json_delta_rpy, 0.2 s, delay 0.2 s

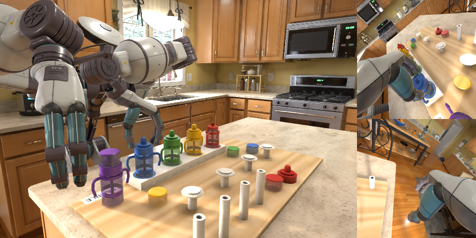R 839 -506 221, 1 0 -100, 88 -48 0, 80, tips 21 8 154, 34 109 155, 9 108 155. L 653 -203 149, 0 0 -100, -18 -98 0, 60, tips 21 -18 153, 34 -98 154, 9 -98 154. Base. Camera 1218 -667 373, -65 73 -21, 74 67 0

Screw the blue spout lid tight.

{"left": {"position": {"x": -0.1, "y": 0.4, "z": -2.7}, "grip": 0.43, "thumb": {"thumb_x": 0.2, "thumb_y": 3.4, "thumb_z": 0.1}, "index": {"index_x": 0.0, "index_y": 3.2, "index_z": 0.0}, "middle": {"middle_x": 0.0, "middle_y": 2.5, "middle_z": 1.0}}}
